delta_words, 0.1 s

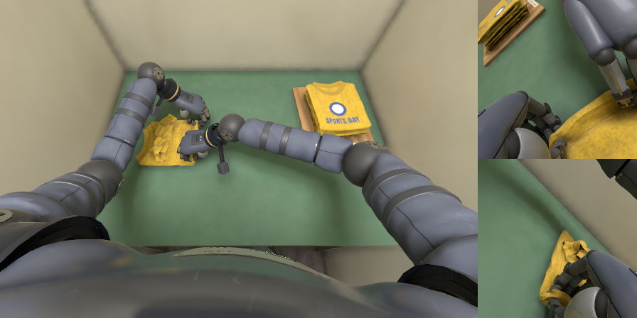R -147 629 321, -14 98 10, -99 -14 -1, 4, tips 16 43 120, 20 62 123, 4 64 123, -13 63 122, -28 65 110. L -157 629 460, -9 100 0, -100 -9 -1, 4, tips 16 -44 119, 21 -62 123, 4 -63 123, -12 -65 122, -28 -67 110. Base. Head 7 63. Camera 1426, 0 89 45, 100 0 0

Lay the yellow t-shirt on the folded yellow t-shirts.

R left 1 down 2 tipaway 0 close 4t503519491i500485495m501492498r500497500l500497500 L left 3 down 2 tipaway 0 close 4t502482492i500514496m500506499r500503500l500504500 B500500500
